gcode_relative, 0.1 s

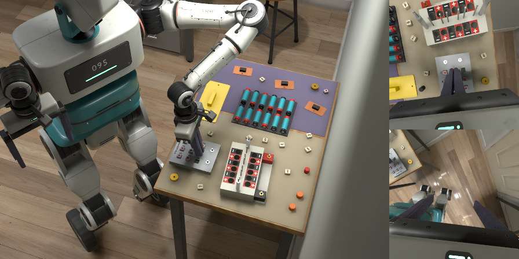R 259 -240 293, 0 0 -100, 0 -100 0, 128. L 366 179 41, 17 11 -98, 57 -82 0, 3. Base. Camera 1114 -363 1384, -49 35 -80, 59 80 -2

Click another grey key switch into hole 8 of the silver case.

T2 G91 G1 X0.0 Y0.0 Z0.0 A-0.1 B0.2 C0.0 S17.9
